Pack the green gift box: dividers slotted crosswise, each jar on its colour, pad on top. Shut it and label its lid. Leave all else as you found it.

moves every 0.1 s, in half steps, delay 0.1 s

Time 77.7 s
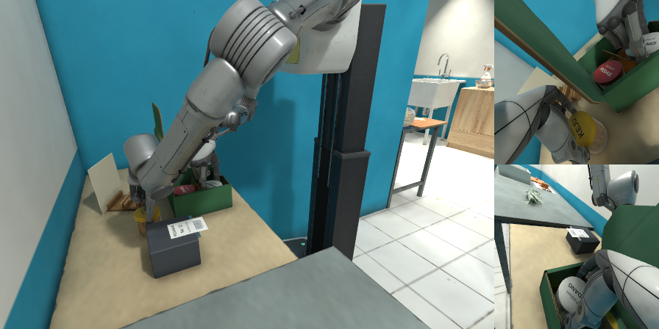C523 R469600446516599494459501409049t511505634i517594636m507547570r489546563e499557555 L427601410489599495547501412044t512491634i516410635m507453580r489456571e503497360

Rm500500506r500499505 Lt501482499m500500497r500500497
R502482502r500498504 L502480502t501481498m500500497r500500497
R502460502 L502458500t501481499i502517498m500500497r500500497
R506436503500504500500m500500501 L505434493502502502500t501481499m500500497r500500497
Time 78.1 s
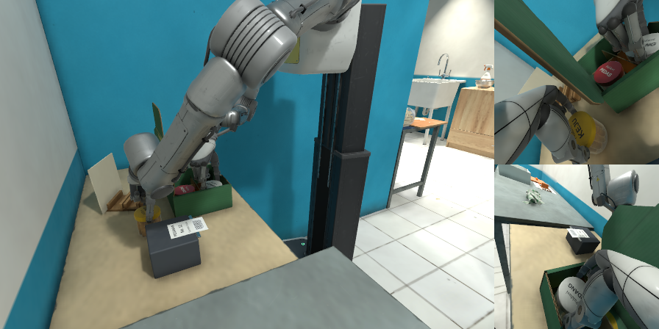C523 R469599446516599494459502409049t511506634i516595636m507547579r489544570e499557555 L427600410489599495547501412042t512490634i516411636m507453575r489456567e503496359

R513420506500510500500r500500501e486494498 L512416480503502505500t500482499i501518498m500500497r500499497
R537438521500518500500e514504511 L518406469503496507500t501481498m500500497r500499497
R560472539500528500500e563522523 L523406459505490507500t501481498m500500497r500499497
R540496562500534500500e579524538 L530406457505486507500t500481498m500500497r500499498
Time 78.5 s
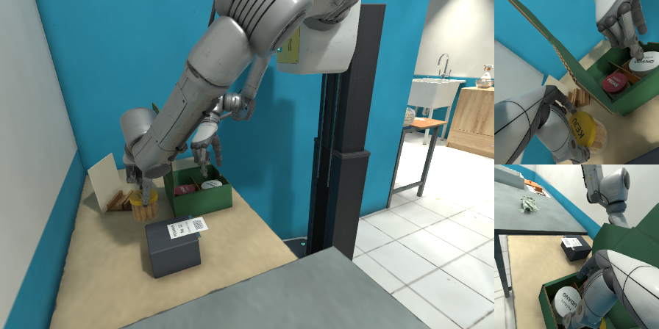C523 R472585448515599493452501412049t511506634i516596635m507547580r489543571e499557556 L429583405486599497548504412042t512490634i516411636m507453571r489456563e508483352

R500508579500536500500e564514550 L534410455505486507500t501481498m500499498r500499499
R461512583500536500500e540504550 L536414456505486507500t501481498m500499498r500498499
R436508576500536500500 L540418456505484505500t501481498m500499499
R425502570502536500500 L552424456506484503500t500481498
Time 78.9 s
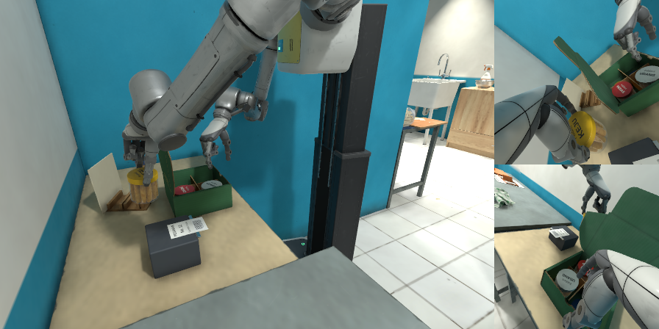C523 R473585463513598488431501428049t511506634i516596635m507547580r489543571e513560567 L436563395480598498557510418042t512490634i516411636m507452568r489454561e523470343

R423500566502536500500 L568432461506486503500t500481498
R422498563502536500500 L586454474506486503500t500481498
R420496563500536502500 L597478491504484503500t500481498
R416494560500536502500 L597504515504484501500t500481498
